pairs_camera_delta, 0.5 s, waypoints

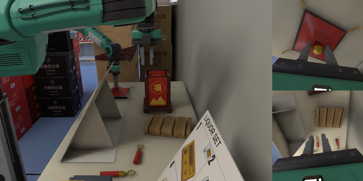R 44 -115 962, 4 94 34, 100 -2 -6, 22. L -121 -37 1438, 4 94 34, 20 33 -92, 42. Base. Camera 528, -4 -94 -35

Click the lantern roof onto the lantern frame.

R: position x=+0 y=+0 z=+0 | L: position x=-1 y=-23 z=-9 rotation rx=-0.1 ry=+0.0 rz=+0.0 grip=-42 | base forward=+0 left=+0 turn_left=+0.0
